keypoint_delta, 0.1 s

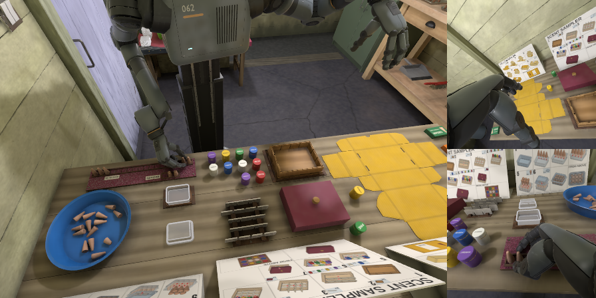R -171 707 501, 64 77 5, -10 15 -98, 9, tips 17 29 123, 25 64 125, 6 43 74, -13 40 67. L 442 325 615, 1 100 -1, -50 1 86, 96, tips 17 13 122, 29 -106 123, 6 -107 125, -18 -107 121. Base. Camera 1551, 0 78 62, 100 1 0

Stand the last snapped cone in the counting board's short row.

R499485499t500500500i500500500m500500499r500500500
